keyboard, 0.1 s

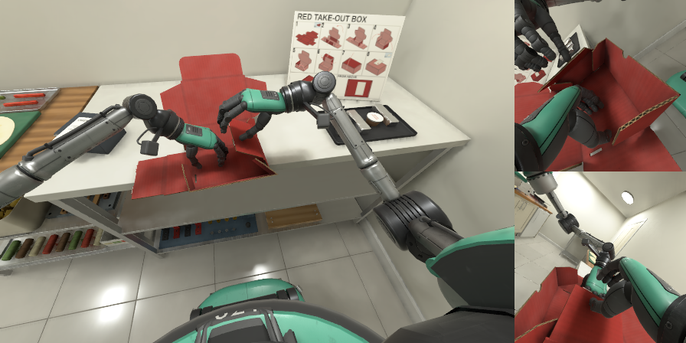R -49 291 344, -62 78 -10, -77 -62 -14, 40, tips 16 21 124, 21 75 125, 4 77 125, -12 74 122, -27 76 109. L -133 411 341, 1 100 0, -97 1 -24, 47, tips 14 -16 124, 21 -77 126, 4 -78 125, -12 -78 122, -27 -80 109. Base. Head -11 46. Camera 428, 2 79 61, 100 -2 0

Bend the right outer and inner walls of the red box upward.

R> a3 f13 l1 x12 thumb 0 2 0 index 0 -1 0 middle 0 -1 0 ring 0 -1 0 little 0 -2 0 L> x4
